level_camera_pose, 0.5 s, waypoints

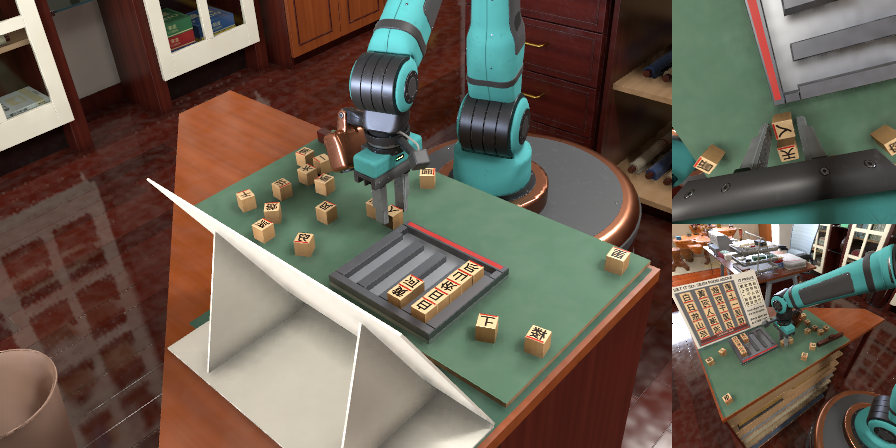R 27 681 984, 0 100 -1, -72 0 -69, 36. Camera 1430, -6 58 81, 100 9 0
R507670496500600499428500431036

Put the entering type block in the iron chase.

R507669496500600499428500431000
